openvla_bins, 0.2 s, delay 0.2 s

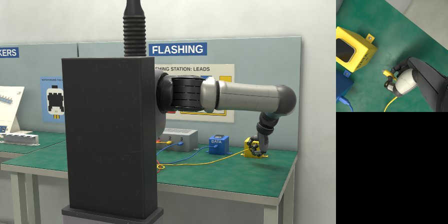R 325 153 1608, -64 41 65, 47 88 -9, 0, tips 15 31 90, 16 45 92, 6 37 54, -8 32 50. Base. Camera 452, -2 -99 -15

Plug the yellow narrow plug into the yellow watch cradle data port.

132 130 123 117 134 102 0 128 128 128 128 128 128 128 128 128 128 128 128 128 128 128
